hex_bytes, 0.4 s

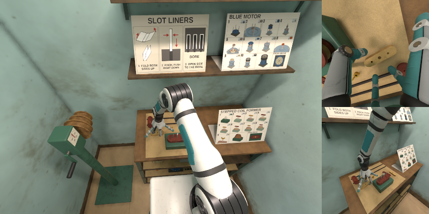R -16 931 576, 0 100 -1, -25 1 97, 70, tips 0 -44 146, 113 -37 129, 25 35 147, -25 35 146, -111 -36 131. Base. Camera 1805, 0 74 67, 100 0 0

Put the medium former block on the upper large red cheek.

81E8478537F37F68349F78008557FE8008008007CC7B37F88317C1801800800800800800800
